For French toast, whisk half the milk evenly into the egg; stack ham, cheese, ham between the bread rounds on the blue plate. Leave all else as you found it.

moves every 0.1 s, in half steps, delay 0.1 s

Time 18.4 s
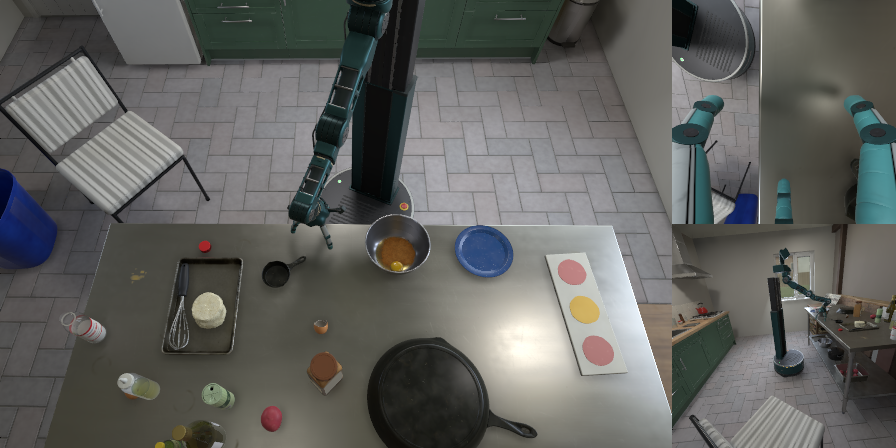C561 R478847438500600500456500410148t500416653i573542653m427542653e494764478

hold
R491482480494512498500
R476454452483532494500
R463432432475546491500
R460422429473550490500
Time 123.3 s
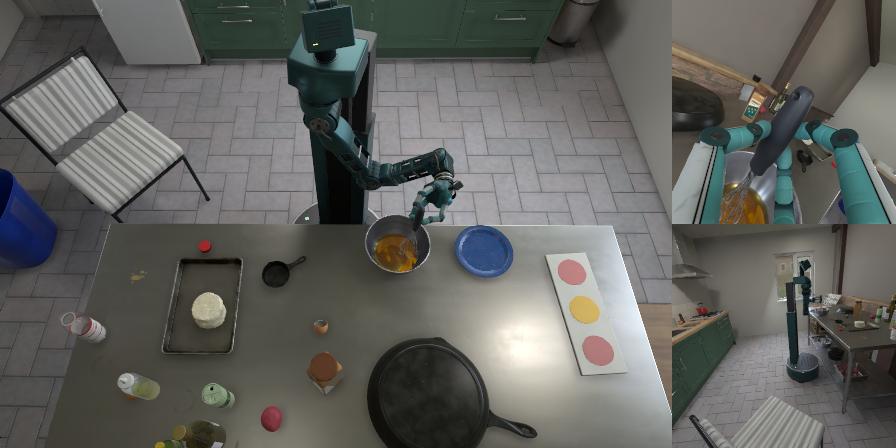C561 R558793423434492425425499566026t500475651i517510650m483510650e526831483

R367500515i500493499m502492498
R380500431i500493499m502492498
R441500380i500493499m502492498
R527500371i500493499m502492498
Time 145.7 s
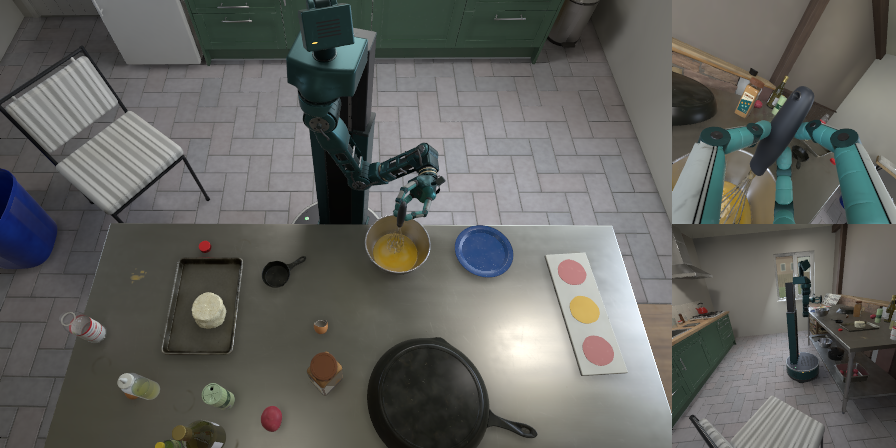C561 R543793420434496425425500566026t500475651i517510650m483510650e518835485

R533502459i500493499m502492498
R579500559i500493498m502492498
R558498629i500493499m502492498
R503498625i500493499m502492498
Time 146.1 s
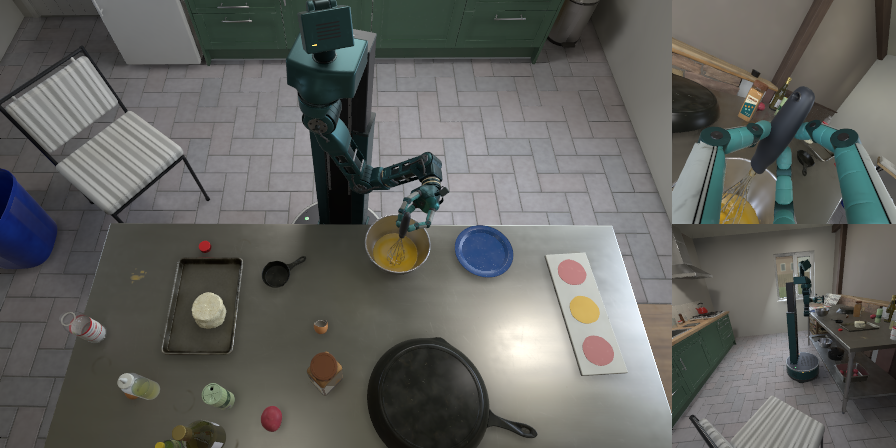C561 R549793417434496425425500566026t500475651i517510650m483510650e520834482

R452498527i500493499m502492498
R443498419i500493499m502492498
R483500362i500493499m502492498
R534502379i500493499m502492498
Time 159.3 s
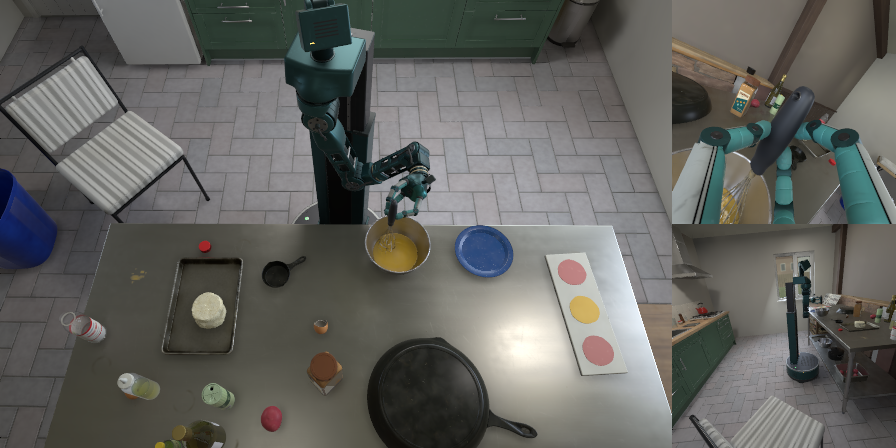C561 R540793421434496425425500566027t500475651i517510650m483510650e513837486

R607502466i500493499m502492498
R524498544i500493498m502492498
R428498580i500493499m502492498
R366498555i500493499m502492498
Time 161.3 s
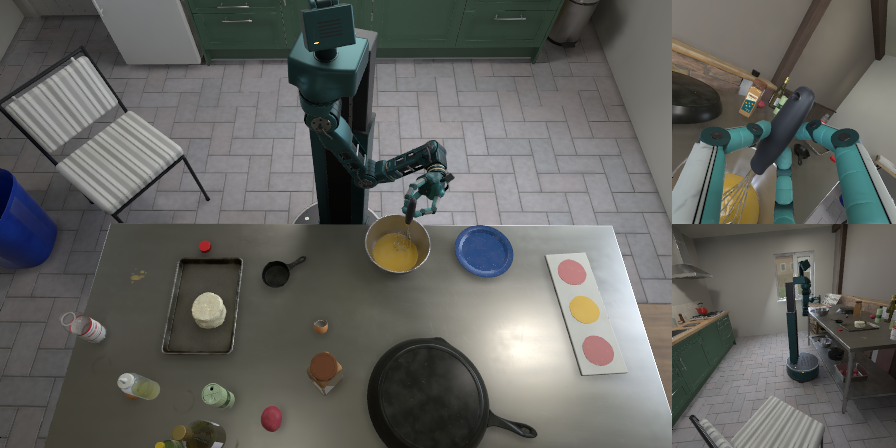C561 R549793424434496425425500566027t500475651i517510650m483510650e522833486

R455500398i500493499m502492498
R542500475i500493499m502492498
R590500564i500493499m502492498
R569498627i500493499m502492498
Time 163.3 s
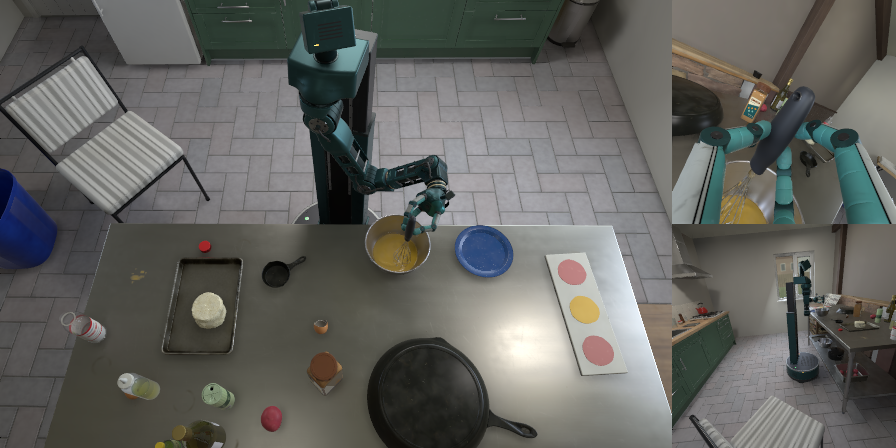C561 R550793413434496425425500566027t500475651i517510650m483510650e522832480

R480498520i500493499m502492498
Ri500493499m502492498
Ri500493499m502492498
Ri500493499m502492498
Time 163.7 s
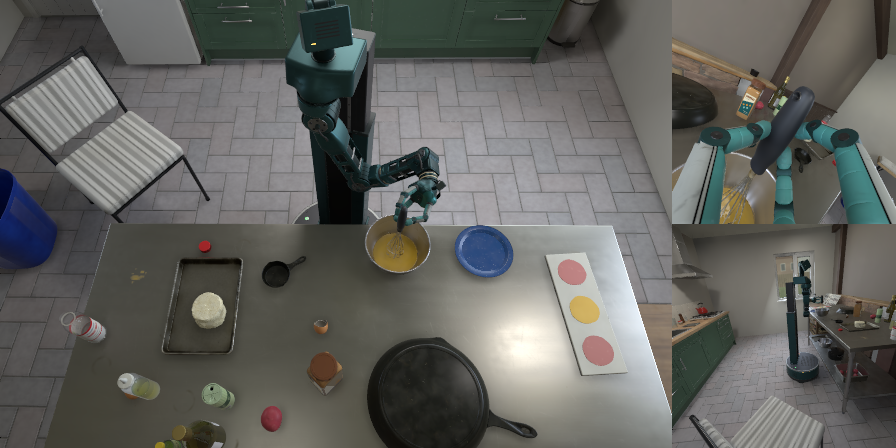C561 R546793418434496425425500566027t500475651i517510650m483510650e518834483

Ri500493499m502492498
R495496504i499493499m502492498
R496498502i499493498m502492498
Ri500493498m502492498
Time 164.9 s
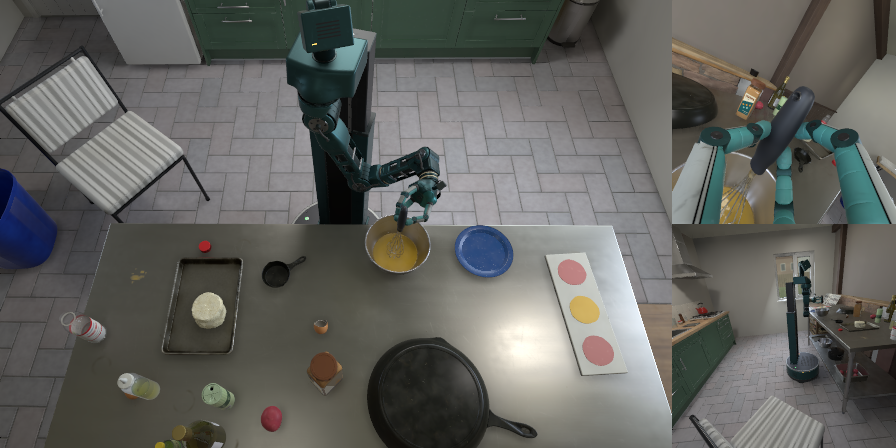C561 R546793419434496425425500566027t500475651i517510650m483510650e518834483

Ri500493498m502492498
Ri500493498m502492498
Ri500493499m502492498
Ri500493499m502492498
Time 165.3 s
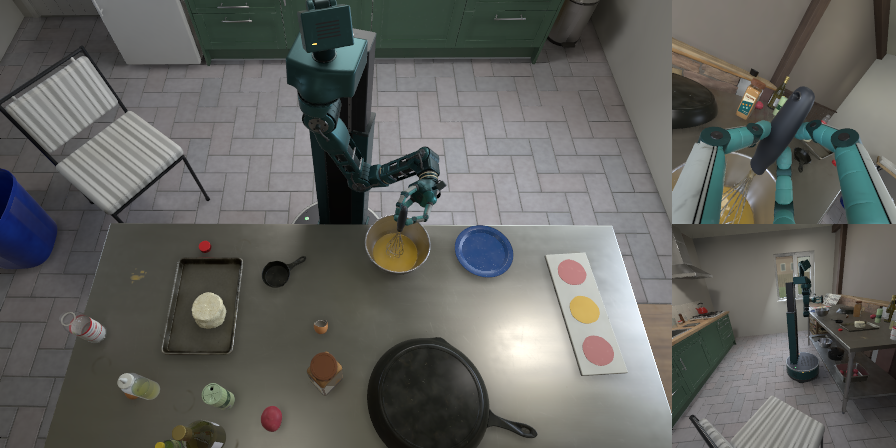C561 R546793419434496425425500566027t500475651i517510650m483510650e518834483

Ri500493499m502492498
Ri500493499m502492498
Ri500493499m502492498
Ri499493499m502492498
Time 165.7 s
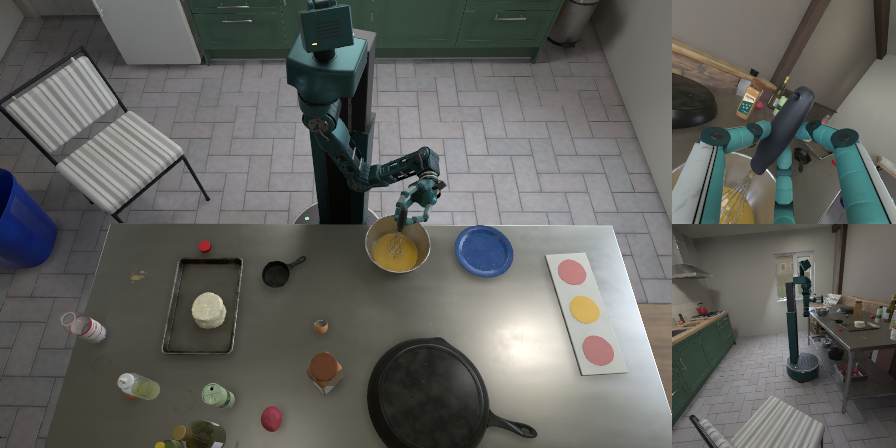C561 R546793419434496425425500566027t500475651i517510650m483510650e518834483

Ri499493498m502492498
Ri499493498m502492498
Ri500493498m502492498
Ri500493499m502492498
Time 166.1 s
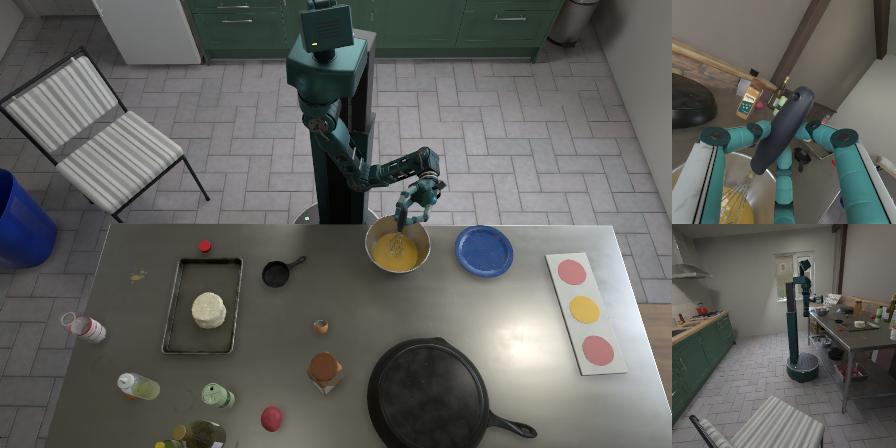C561 R546793419434496425425500566026t500475651i517510650m483510650e518834483

Ri500493499m502492498
Ri500493499m502492498
Ri499493498m502492498
Ri499493498m502492498
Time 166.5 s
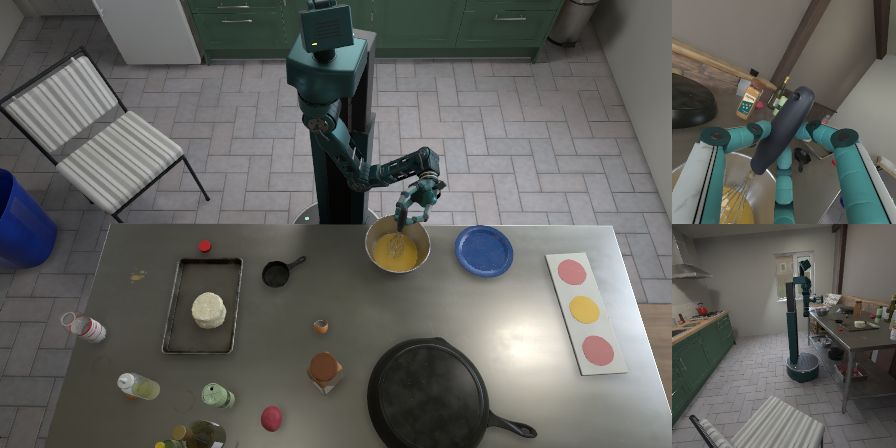C561 R546793419434496425425500566027t500475651i517510650m483510650e518834483

Ri500493498m502492498
Ri500493499m502492498
Ri500493499m502492498
Ri500493499m502492498
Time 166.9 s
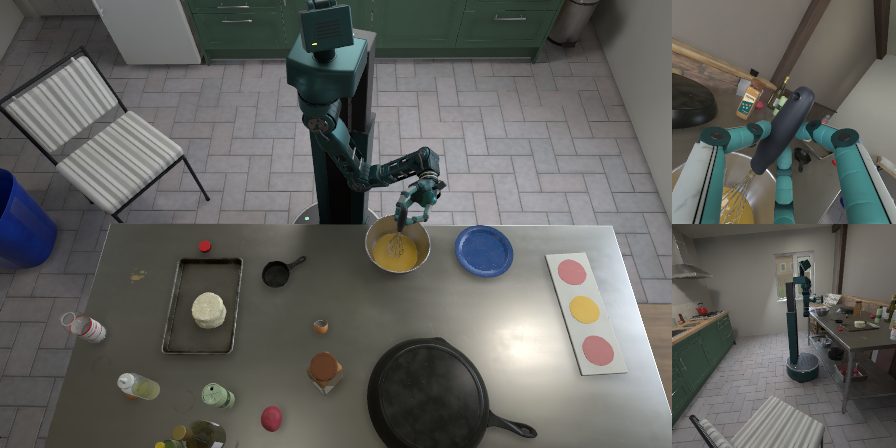C561 R546793419434496425425500566027t500475651i517510650m483510650e518834483

Ri500493499m502492498
Ri500493499m502492498
Ri499493499m502492498
Ri499493498m502492498
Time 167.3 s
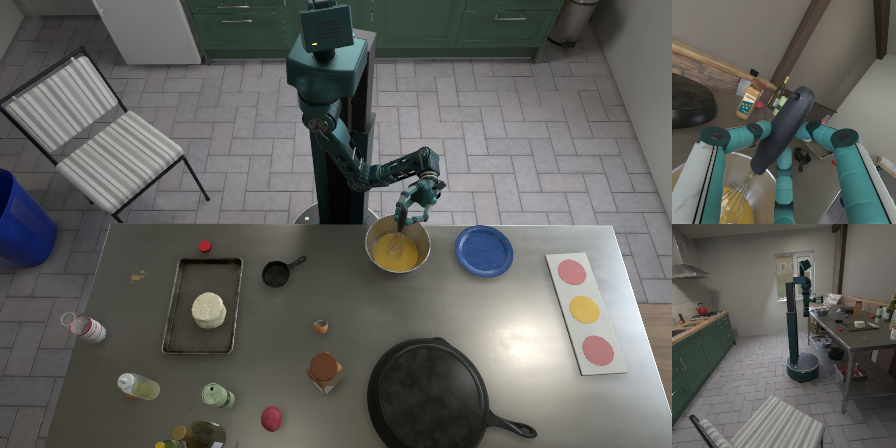C561 R546793419434496425425500566027t500475651i517510650m483510650e518834483

Ri499493498m502492498
Ri500493498m502492498
Ri500493499m502492498
Ri500493499m502492498
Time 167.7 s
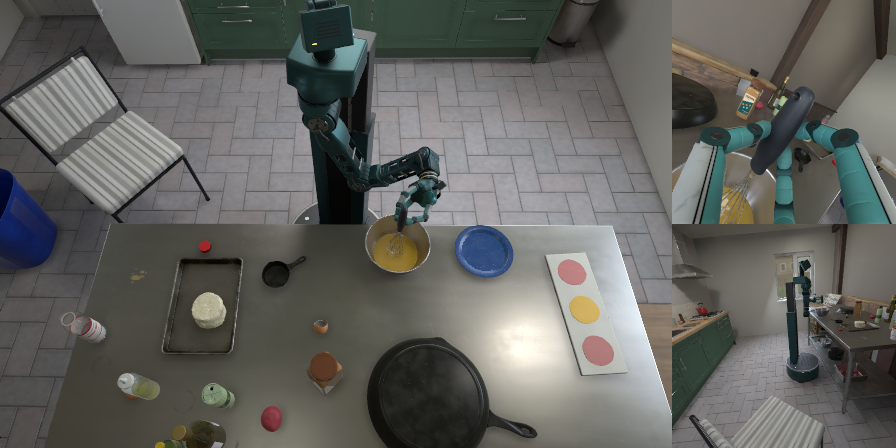C561 R546793419434496425425500566027t500475651i517510650m483510650e518834483

Ri500493499m502492498
Ri499493498m502492498
Ri499493498m502492498
Ri500493498m502492498
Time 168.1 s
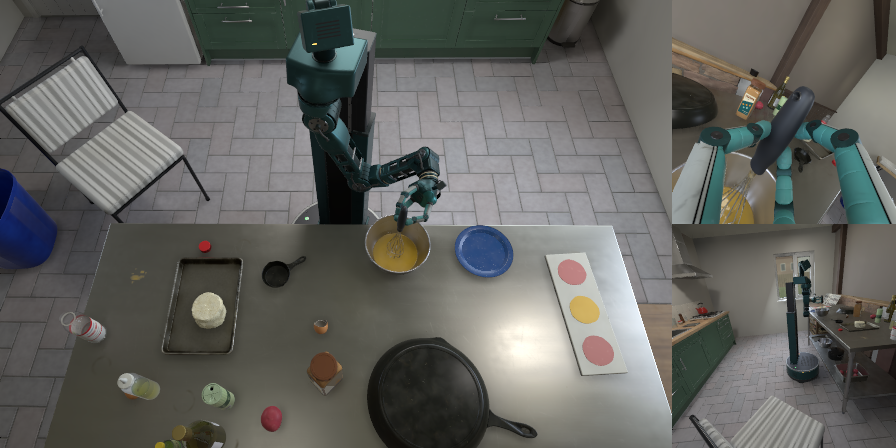C561 R546793419434496425425500566027t500475651i517510650m483510650e518834483

Ri500493499m502492498
Ri500493499m502492498
Ri500493499m502492498
Ri500493499m502492498
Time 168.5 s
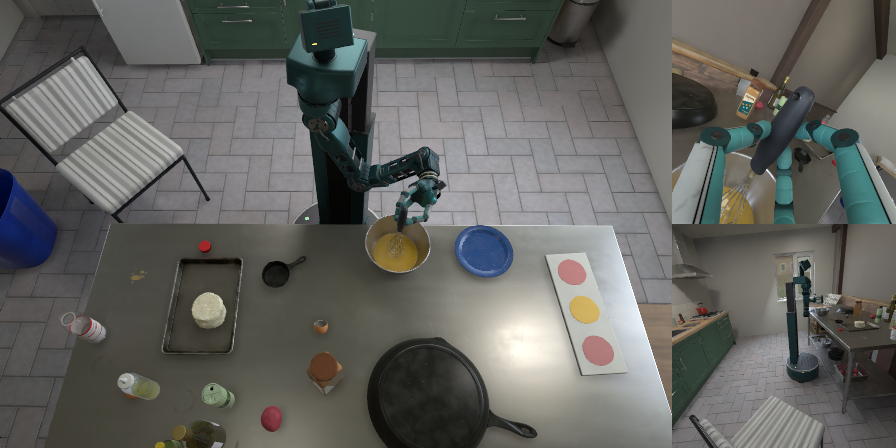C561 R546793419434496425425500566027t500475651i517510650m483510650e518834483

Ri500493499m502492498
Ri499493499m502492498
Ri499493498m502492498
Ri499493498m502492498
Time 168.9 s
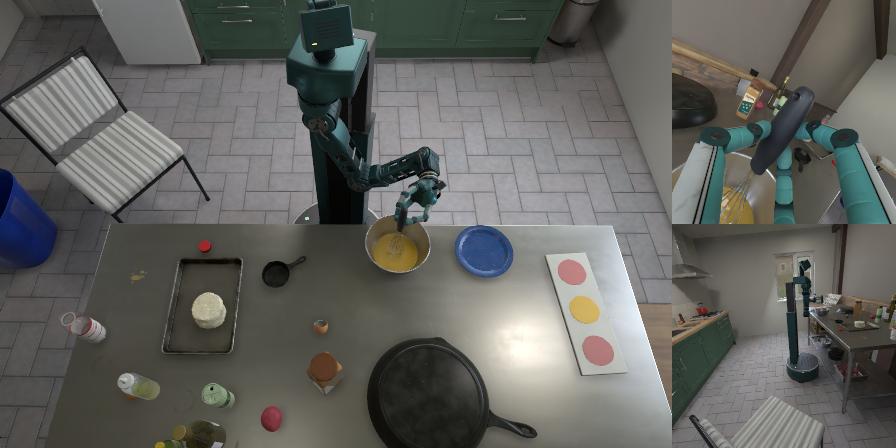C561 R546793419434496425425500566027t500475651i517510651m483510650e518834483

Ri500493498m502492498
Ri500493499m502492498
Ri500493499m502492498
Ri500493499m502492498
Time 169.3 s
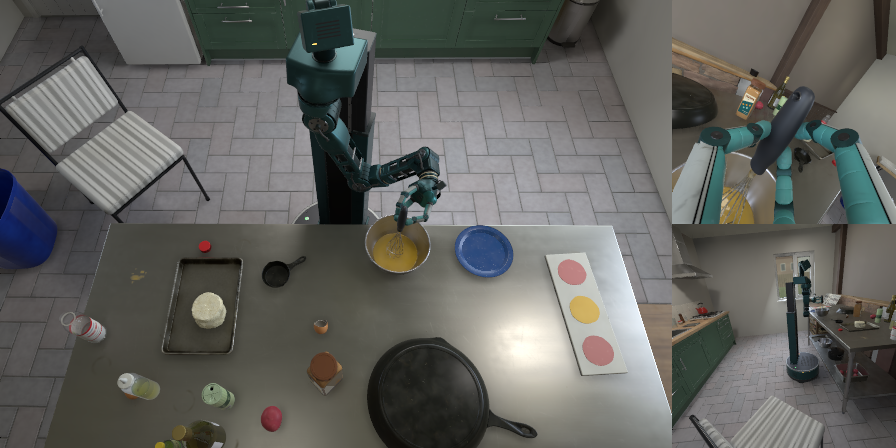C561 R546793419434496425425500566027t500475651i517510650m483510650e518834483

Ri499493498m502492498
Ri499493498m502492498
Ri500493498m502492498
Ri500493499m502492498
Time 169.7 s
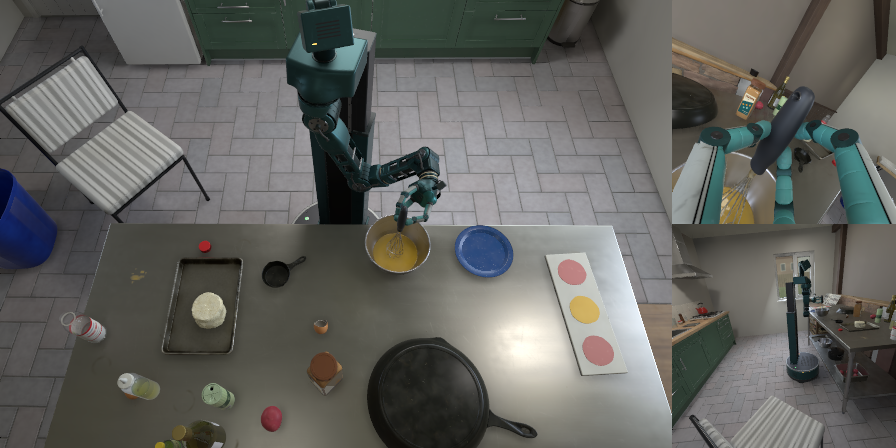C561 R546793419434496425425500566027t500475651i517510650m483510650e518834483

Ri500493499m502492498
Ri500493499m502492498
Ri500493499m502492498
Ri500493499m502492498
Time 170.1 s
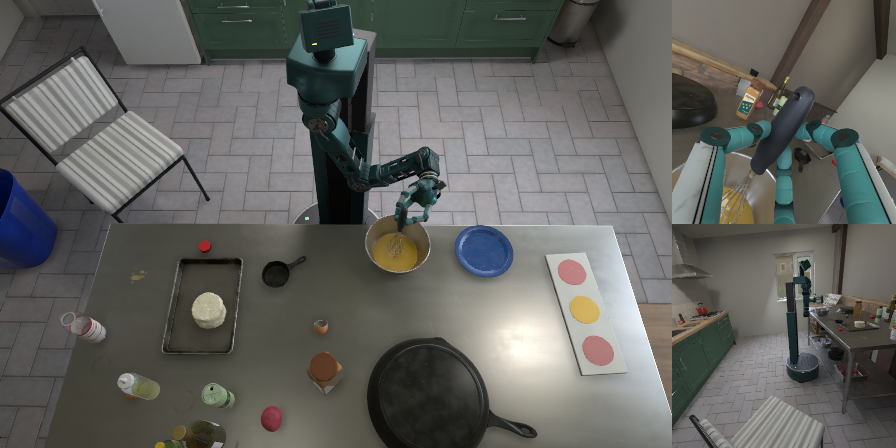C561 R546793419434496425425500566027t500475651i517510650m483510650e518834483

Ri499493498m502492498
Ri499493498m502492498
R495500504i500493498m502492498
R465500530i500493499m502492498
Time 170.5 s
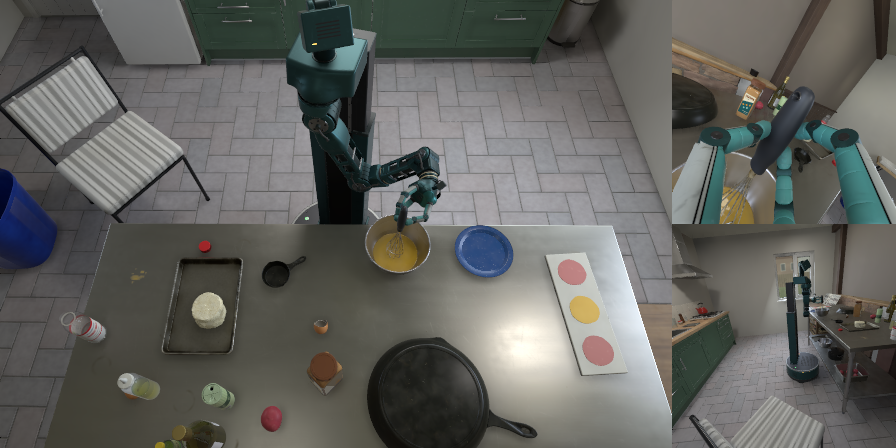C561 R546793419434496425425500566027t500475651i517510650m483510650e518834483

R431498553i500493499m502492498
R428498516i500493499m502492498
R451498455i500493499m502492498
R492500415i499493499m502492498
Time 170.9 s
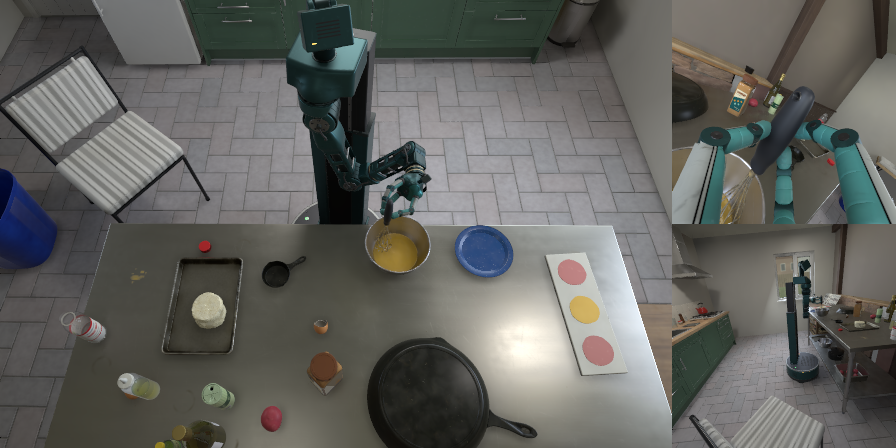C561 R534793423435496424424500566027t500475651i517510650m483510650e510837486

R531500411i499493499m502492498
R564500432i499493498m502492498
R584500461i500493498m502492498
R592498497i500493498m502492498
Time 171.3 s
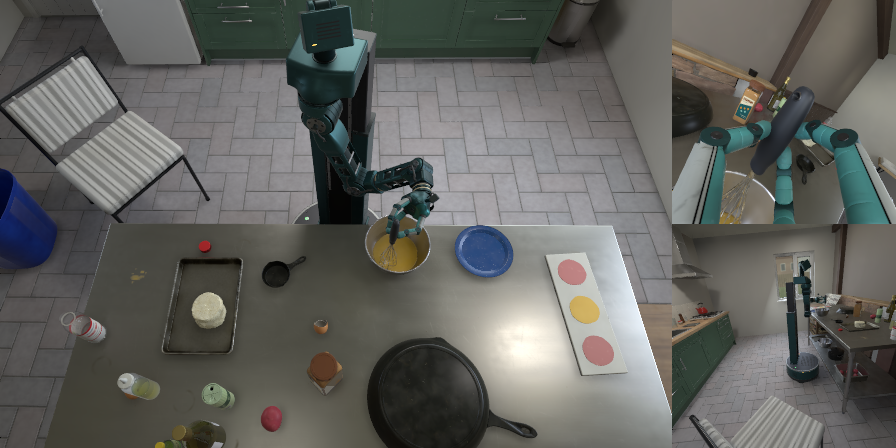C561 R541793407434496425425500566026t500475651i517510650m483510650e515835480

R588498530i500493499m502492498
R567498562i500493499m502492498
R541500581i500493499m502492498
R504500590i499493498m502492498
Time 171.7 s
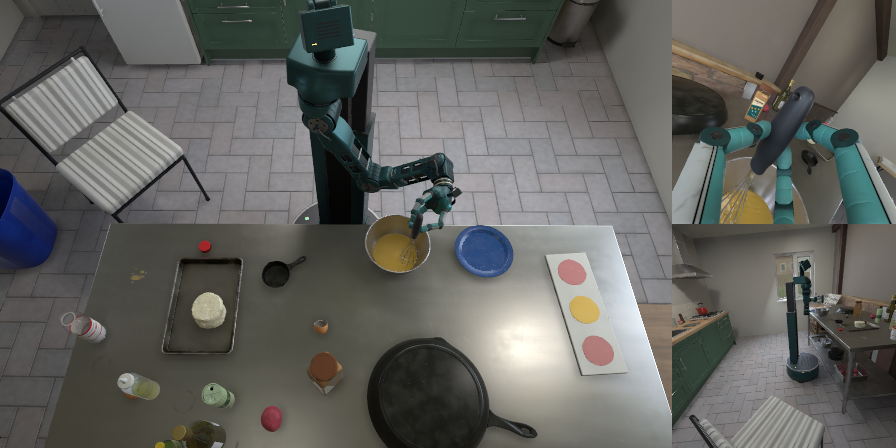C561 R557793415434496425425500566027t500475651i517510650m483510650e527830480

R470498588i499493498m502492498
R437498566i500493498m502492498
R416500539i500493499m502492498
R406500502i500493499m502492498
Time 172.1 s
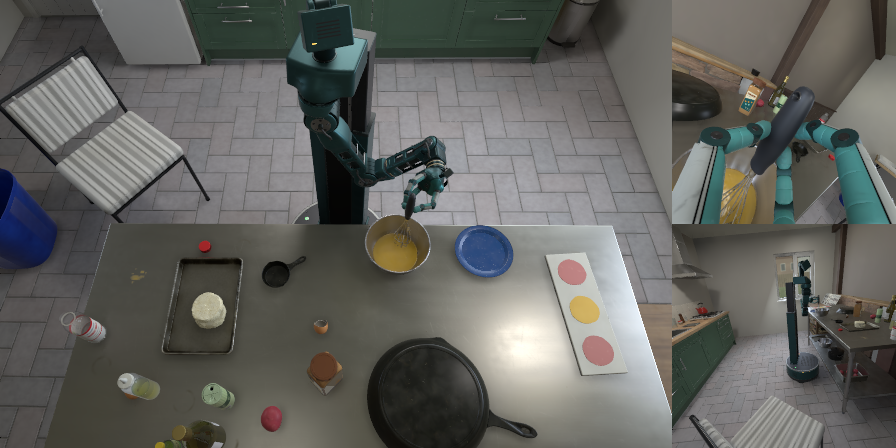C561 R550793430435496424424500565027t500475651i517510650m483510650e523833487

R411500469i500493499m502492498
R433500438i499493499m502492498
R459500419i499493499m502492498
R496500410i500493498m502492498
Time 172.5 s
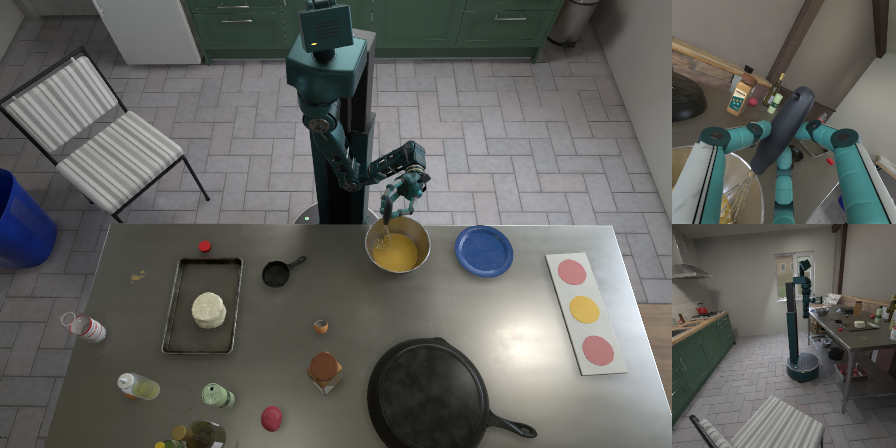C561 R534793423434496425425500566027t500475651i517510650m483510650e510837486

R530500412i500493498m502492498
R563498434i500493498m502492498
R585500459i500493499m502492498
R593500495i500493499m502492498
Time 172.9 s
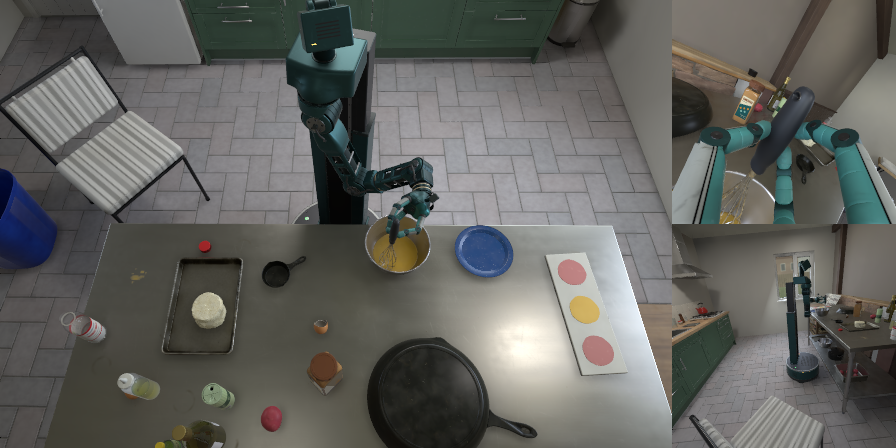C561 R541793407434496425425500567027t500475651i517510650m483510650e515835480

R588498530i500493499m502492498
R566498563i500493499m502492498
R540498582i500493499m502492498
R503500589i499493499m502492498
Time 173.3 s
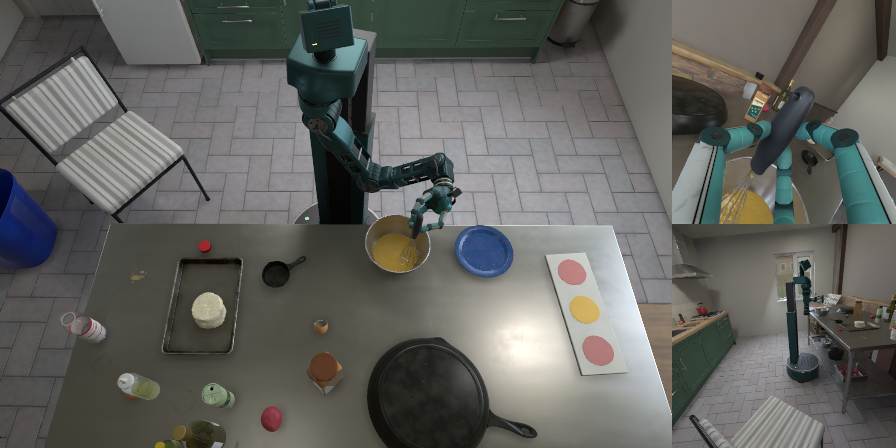C561 R557793415434496425425500566027t500475651i517510650m483510650e527830480

R470498588i499493498m502492498
R437500566i499493498m502492498
R416500539i500493498m502492498
R406500502i500493499m502492498
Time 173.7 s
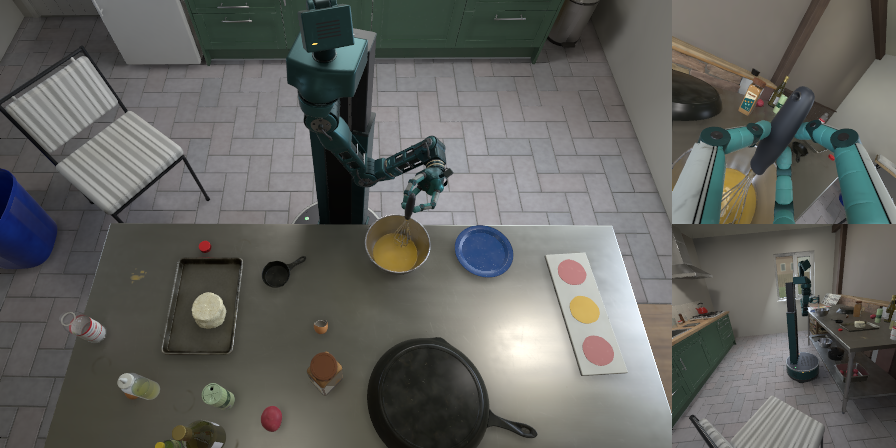C561 R550793430435496424424500565027t500475651i517510650m483510650e523833487

R412500470i500493499m502492498
R433500438i500493499m502492498
R460498418i499493498m502492498
R496500410i499493498m502492498
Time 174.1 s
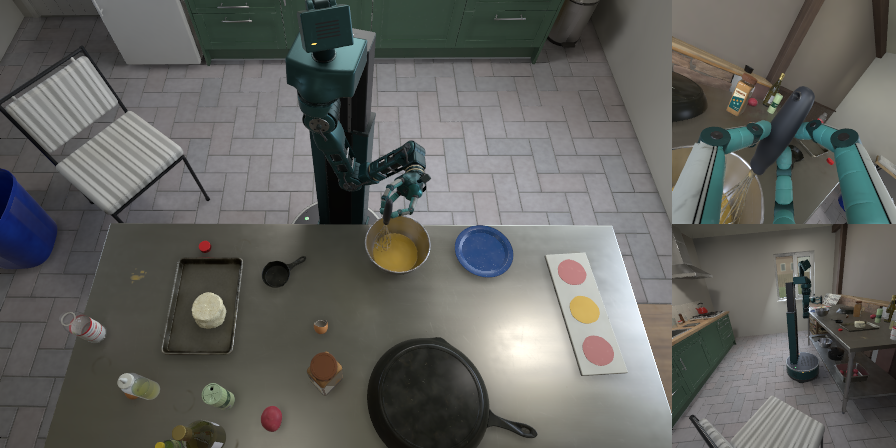C561 R534793423434496425425500566027t500475651i517510650m483510650e510837486

R528500414i500493498m502492498
R562500433i500493499m502492498
R583500458i500493499m502492498
R593500495i500493499m502492498
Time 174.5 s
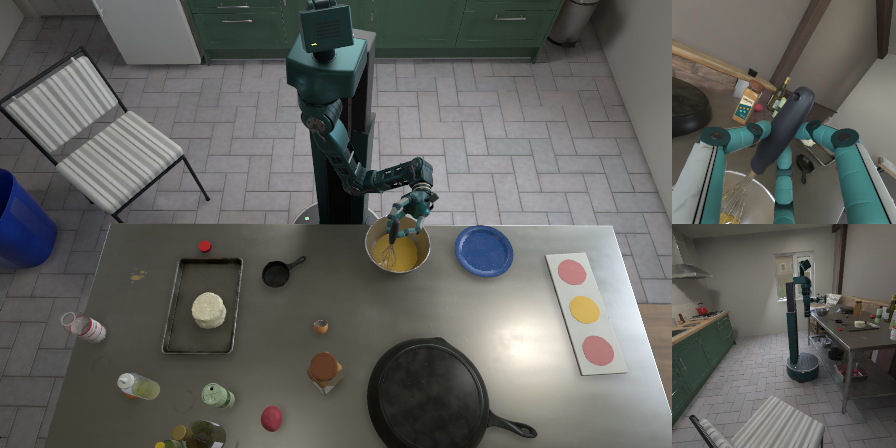C561 R541793407434496425425500567027t500475651i517510650m483510650e515835480

R591498529i499493499m502492498
R567498562i500493499m502492498
R540498582i500493498m502492498
R503498592i500493498m502492498
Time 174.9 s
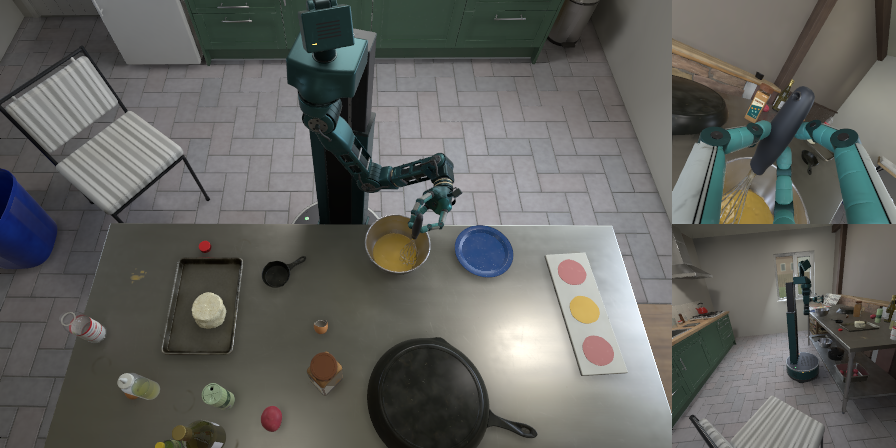C561 R557793415434496425425500566027t500475651i517510651m483510650e527830480

R470498588i500493498m502492498
R437500566i500493499m502492498
R416500539i500493499m502492498
R406500502i500493499m502492498
